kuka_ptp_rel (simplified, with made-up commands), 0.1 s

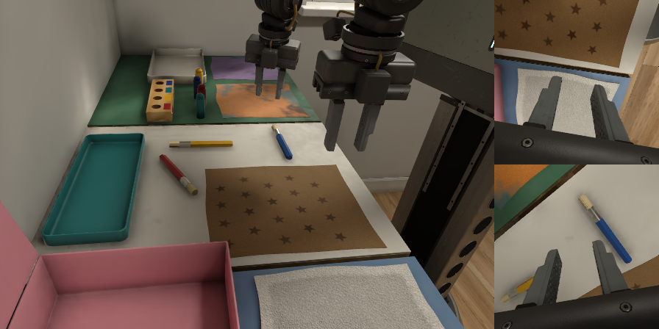R joints 113 30 -117 139 -70 7 144, 362 -239 127, -5 -10 -99, -77 63 -2, 36. L joints 118 16 -107 121 -68 19 -96, 427 106 199, -1 0 -100, -94 35 0, 34. Torso joints 679. Base. Camera 741 424 441, -37 -73 -57, -91 42 6

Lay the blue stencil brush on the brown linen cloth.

R: PTP_REL {A1 -2.38, A2 -3.90, A3 0.17, A4 0.66, A5 -0.42, A6 -2.19, A7 -3.19}
L: PTP_REL {A1 -0.80, A2 0.19, A3 -0.03, A4 -1.77, A5 -1.03, A6 0.05, A7 8.62}
